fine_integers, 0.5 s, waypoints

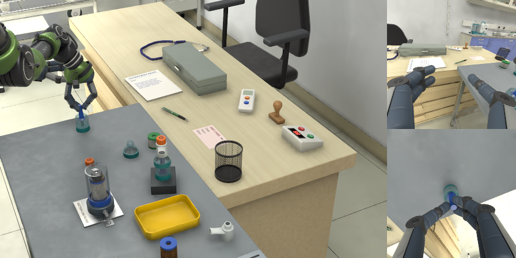R 478 144 89, -5 4 -100, -86 50 7, 3, tips 0 -10 145, 12 10 146, -12 10 146. L 546 323 110, 84 -49 -21, -50 -86 0, 61, tips 0 40 145, 12 -38 147, -12 -38 147. Camera -187 -1314 976, 51 67 -53, 79 -61 -1
47792,14414,8932,15546,-27000,-988,285,0,-1026,14454,1151,954,14613,-1152,984,14622,54615,32276,11041,21363,-5767,17316,6133,0,3996,14545,1151,-3847,14662,-1151,-3847,14662

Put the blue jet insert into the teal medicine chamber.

47811,14361,6911,15457,-27041,-966,0,0,-926,14454,1151,854,14613,-1151,884,14622,54612,32237,11069,21361,-5770,17320,6218,0,4057,14551,1152,-3865,14681,-1152,-3865,14681
